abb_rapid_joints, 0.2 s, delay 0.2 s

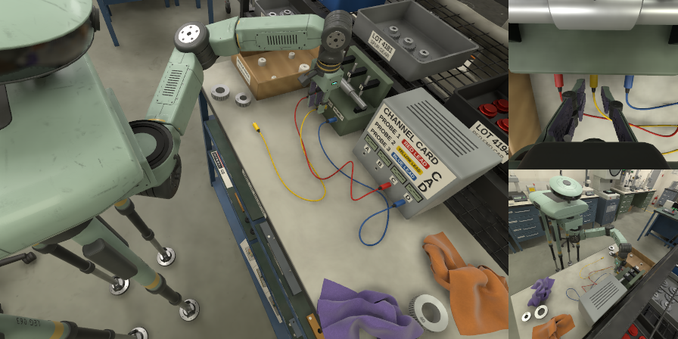R joints -52 105 75 93 78 99 143, 762 30 61, 10 0 -100, -12 -99 -1, 27. Torso joints 552. Base. Camera 223 -391 651, 33 44 -84, 85 -52 6
MoveAbsJ [-51.8,105.2,75.5,92.6,77.8,99.3,142.8], vmax, fine, tool0;
g_MoveTo 26.8;
Set_torso [552.1];
Set_base [0.0,0.0,0.0];

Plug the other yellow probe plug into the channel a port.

MoveAbsJ [-66.0,108.5,66.6,113.7,79.4,93.0,114.7], vmax, fine, tool0;
Set_base [0.1,0.0,0.0];
